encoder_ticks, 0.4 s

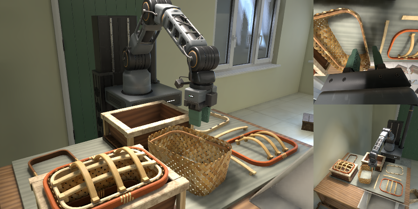R joints 9 42 77 0 61 -21, 602 -86 158, 0 0 -100, -21 98 0, 34. Torso joints 508. Base. Camera 1131 -598 455, -79 53 -32, 56 83 0
2150,2531,2921,2046,2743,1806,34,508,0,0,2048

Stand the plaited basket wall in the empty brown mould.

2141,2595,2864,2046,2736,1820,30,508,0,0,2048
